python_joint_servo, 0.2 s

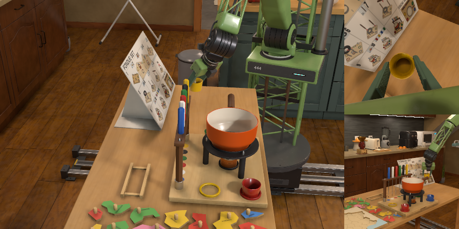R joints 6 35 111 -40 55 141, 724 -199 160, -25 -50 -83, -89 45 0, 56. Torso joints 561. Base. Camera 2196 350 885, -80 -35 -49, -40 92 0
arm.servo_j([0.107, 0.615, 1.941, -0.700, 0.952, 2.455])
arm.gripper.move(0.056)
torso.move(0.561)
base.move(0.000, 0.000, 0.000)

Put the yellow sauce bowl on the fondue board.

arm.servo_j([0.057, 0.633, 1.811, -0.633, 1.058, 2.402])
arm.gripper.move(0.046)
